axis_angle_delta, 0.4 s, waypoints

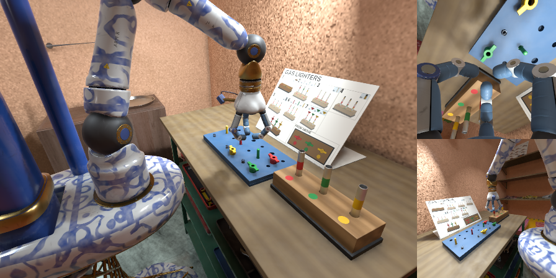R 437 -32 145, -1 0 -100, 99 15 -1, 22, tips 0 -20 132, 16 9 131, -16 9 131. Base. Camera 102 -544 456, 33 83 -45, 92 -40 -6

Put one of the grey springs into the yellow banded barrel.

position: 1.2 5.0 -9.2; rotation: 0.09 -0.27 0.96 1.9; gripper: 2.5; thumb: 0.0 -0.1 0.1; index: 0.2 0.1 0.1; middle: -0.2 0.1 0.1
base: 0.0 0.0 0.0
